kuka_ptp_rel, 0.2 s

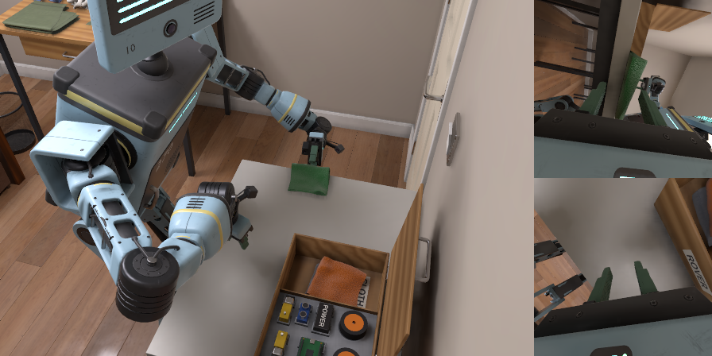R joints 118 47 -113 141 70 -62 27, 320 -130 116, 8 25 -97, 94 -34 0, 40. L joints 40 48 -39 60 152 -86 -31, 422 311 3, 10 -99 0, -1 0 100, 58. Torso joints 438. Base. Camera 642 -878 1096, -22 69 -69, 96 29 -2

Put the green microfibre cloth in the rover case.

R: PTP_REL {A1 -0.12, A2 -0.01, A3 -0.07, A4 -0.07, A5 -0.09, A6 0.06, A7 -0.03}
L: PTP_REL {A1 -0.75, A2 -0.69, A3 1.81, A4 0.10, A5 -1.42, A6 -0.20, A7 0.71}
